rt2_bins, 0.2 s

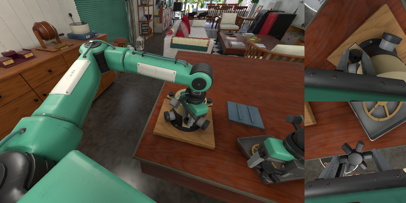R 427 -223 145, 1 1 -100, 18 -98 -1, 79. L 487 54 160, 0 0 -100, 68 74 0, 29. Base. Camera 131 37 558, 66 34 -67, 46 -89 0

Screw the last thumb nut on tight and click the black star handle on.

0 128 128 128 128 128 128 94 128 128 128 129 128 128 155 128 128 128
